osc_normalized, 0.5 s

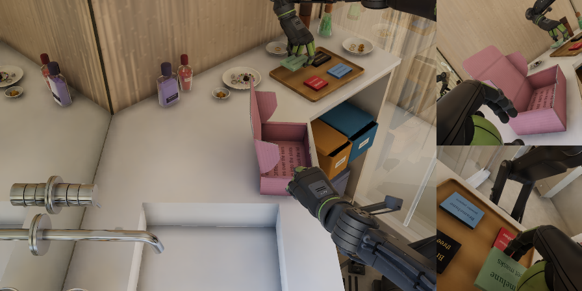R 433 -468 915, 1 0 -100, -78 62 0, 55, tips 15 11 125, 23 81 126, 6 81 125, -10 41 57, -21 40 52. L 387 148 962, 18 -48 -86, -50 71 -50, 29, tips 15 -25 124, 23 -69 125, 6 -69 125, -10 -40 66, -22 -39 60. Base. Camera 456 831 1715, 13 -72 -68, -98 -18 0

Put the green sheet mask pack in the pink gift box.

[-0.081, 0.659, 0.164, 0.000, 0.002, -0.351, 0.16, 0.000, 0.000, 0.000, 0.000, 0.000, 0.000, 0.000, 0.000, 0.000, 0.000, 0.000, 0.000, 0.000, 0.000, 0.000, 0.000, 0.000, 0.000, 0.000, 0.000, 0.000, 0.39, 0.000, 0.000, 0.000, 0.000, 0.000, 0.000, 0.000, 0.000, 0.000, 0.000, 0.000, 0.000, 0.000, 0.000, 0.000, 0.000, 0.000, 0.000]
